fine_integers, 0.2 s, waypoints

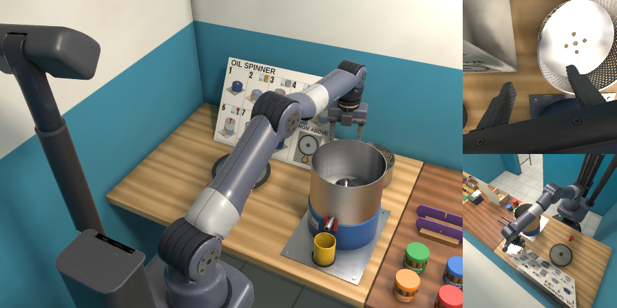R 696 -133 138, -1 -1 -100, 27 -96 1, 68. Base. Camera -459 -487 1065, 64 43 -63, 51 -86 -7
69609,-13273,13844,31045,4191,-108,6762,0,0,0

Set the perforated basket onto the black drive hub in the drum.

69628,-13261,13223,31044,4225,-109,6762,-16,6,2
